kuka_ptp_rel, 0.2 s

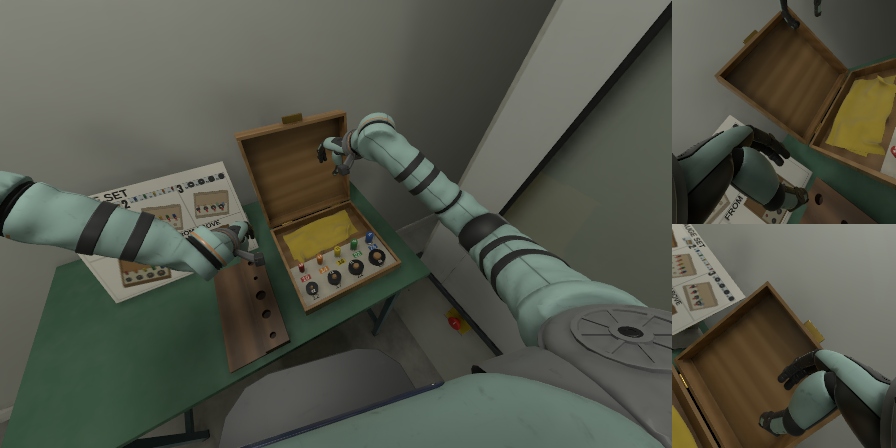R joints 48 35 -27 95 62 -77 38, 594 -131 285, 28 11 -95, 85 44 30, 41, tips 13 13 104, 18 66 105, 4 66 105. L joints 101 47 -121 123 44 -70 143, 449 112 184, 16 -3 -99, -98 11 -17, 40, tips 12 -13 105, 18 -66 105, 3 -66 105. Torso joints 388. Base. Head -14 49. Camera 78 -20 656, 63 -16 -76, -25 -97 0

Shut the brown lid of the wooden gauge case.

R: PTP_REL {A1 4.03, A2 -2.70, A3 0.34, A4 0.62, A5 -5.09, A6 -4.02, A7 8.82}
L: PTP_REL {A1 -1.81, A2 9.22, A3 0.19, A4 6.91, A5 -2.87, A6 -3.34, A7 -0.93}
